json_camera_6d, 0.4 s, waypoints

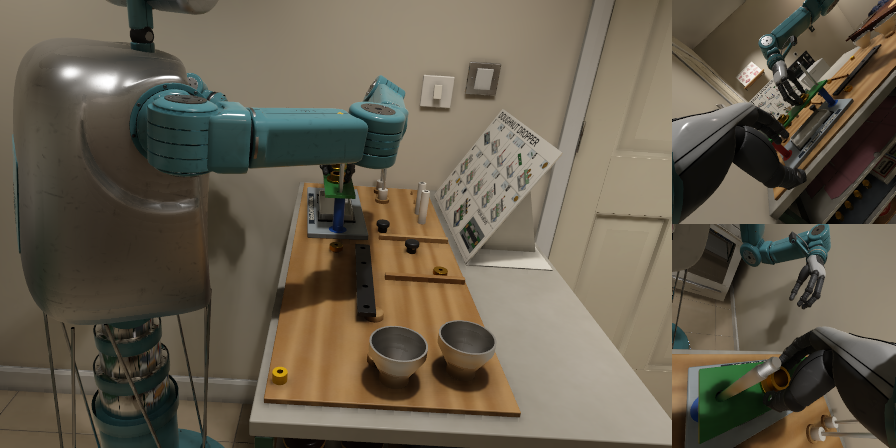R 3 -121 1241, -7 91 40, -72 -33 62, 50, tips 15 15 124, 21 79 125, 4 79 125. L -207 -193 1355, 35 89 28, -90 24 35, 54, tips 15 -12 125, 21 -81 126, 4 -82 125. Base. Camera 532, 7 -91 -41
{"right": {"position": [0.003, -0.121, 1.241], "rotation": [-0.695, 0.247, -0.675, -0.715, -0.327, 0.617], "gripper": 0.050, "thumb": [0.015, 0.015, 0.124], "index": [0.021, 0.079, 0.125], "middle": [0.004, 0.079, 0.125]}, "left": {"position": [-0.207, -0.193, 1.355], "rotation": [-0.246, 0.379, -0.892, -0.903, 0.245, 0.353], "gripper": 0.054, "thumb": [0.015, -0.012, 0.125], "index": [0.021, -0.081, 0.126], "middle": [0.004, -0.082, 0.125]}, "base": [0.000, 0.000, 0.000]}

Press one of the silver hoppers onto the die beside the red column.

{"right": {"position": [0.024, -0.137, 1.212], "rotation": [-0.743, 0.223, -0.631, -0.665, -0.344, 0.663], "gripper": 0.083, "thumb": [0.015, -0.005, 0.124], "index": [0.021, 0.099, 0.125], "middle": [0.004, 0.098, 0.125]}, "left": {"position": [-0.207, -0.193, 1.355], "rotation": [-0.246, 0.379, -0.892, -0.903, 0.245, 0.353], "gripper": 0.054, "thumb": [0.016, -0.012, 0.125], "index": [0.021, -0.081, 0.126], "middle": [0.004, -0.082, 0.125]}, "base": [0.000, 0.000, 0.000]}
